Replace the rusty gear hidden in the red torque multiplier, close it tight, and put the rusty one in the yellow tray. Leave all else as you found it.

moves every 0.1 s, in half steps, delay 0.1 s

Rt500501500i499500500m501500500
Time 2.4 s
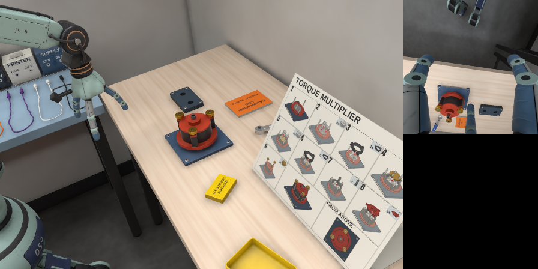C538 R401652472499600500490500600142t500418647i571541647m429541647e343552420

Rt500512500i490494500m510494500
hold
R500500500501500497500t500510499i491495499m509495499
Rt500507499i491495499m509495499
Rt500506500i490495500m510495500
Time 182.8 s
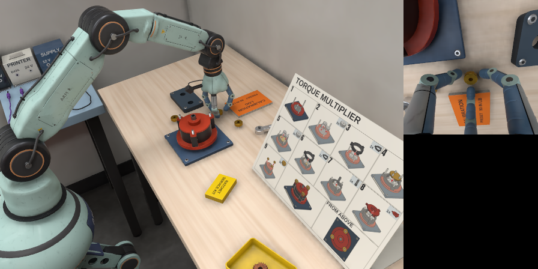C538 R485692523500600500517500598038t500473647i523513647m477514647e423589476

R500502500
Rt500506500i495497500m504497500
hold
Rt500506500i495497500m505497500
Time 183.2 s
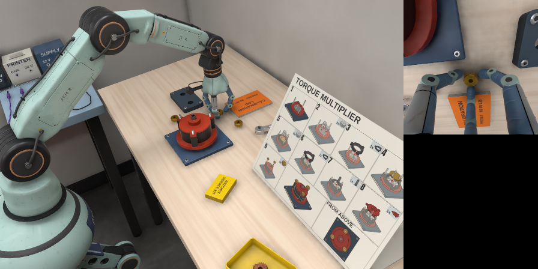C538 R485693523500600500517500598033t500476647i521512647m478512647e423590476

Rt500506500i495497500m505497500
Rt500506500i495497500m505497500
Rt500501500i499499500m503499500
Rt500509496i488493494m511493494
Rt500518490i478487486m522487486
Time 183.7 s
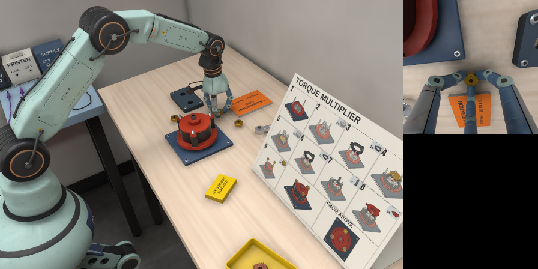C538 R485693522500600500517500598024t500481648i518510648m482510648e423589476

Rt500524486i470483479m529483479
Ri471484479m528484480
hold
Ri472483480
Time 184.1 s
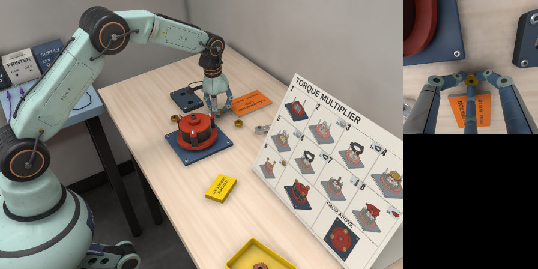C538 R485693523500600500517500598021t500483646i516510646m484510646e423590476

hold
R500498500
R500484500500498500500
R499466498500492500500
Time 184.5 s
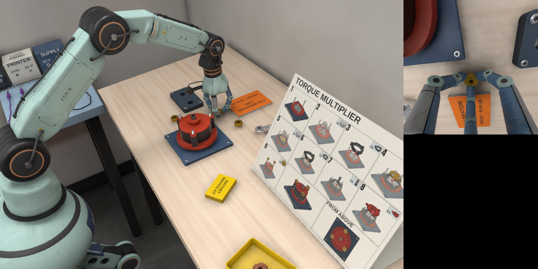C538 R485693523500600500517500598020t500483646i516510646m484510646e423590476

R498434492500474500500
R493408481500454500500
R483400457500442500500
R473406432498434501500
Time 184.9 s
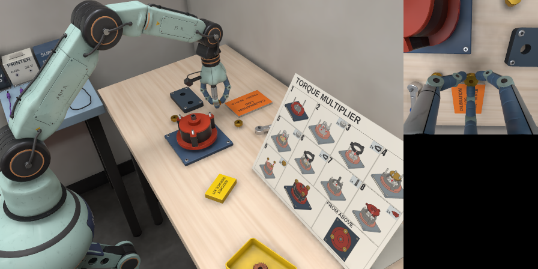C538 R484680521500600500498500600020t500483646i516510646m484510646e420583473

R464428410498432501500
R457456395498434501500
R454476385498434501500
R451492382498434501500
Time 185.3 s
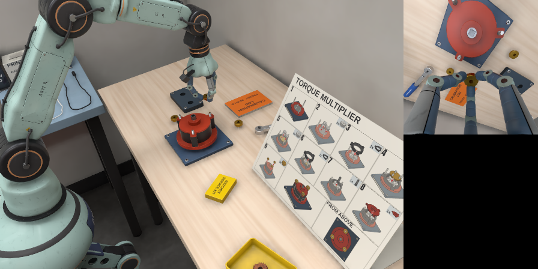C538 R477664502501600501450500587020t500483646i516510646m484510646e408568460

R454506390498436501500
R459516403497442502500
R475524436496460500500
R487528468497474499500
